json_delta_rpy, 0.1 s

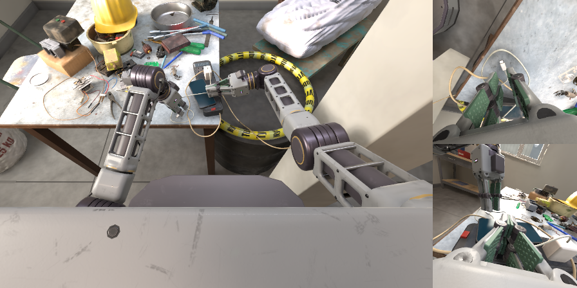R 666 23 810, -10 97 -23, 99 11 1, 0. L 600 148 785, 30 -21 -93, 58 82 0, 20. Camera 88 0 1412, 48 0 -88, 0 -100 0

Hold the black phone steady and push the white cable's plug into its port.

{"left": {"position": {"x": 0.5, "y": 0.7, "z": -1.7}, "rotation": {"roll": -0.2, "pitch": -0.2, "yaw": 0.2}}}
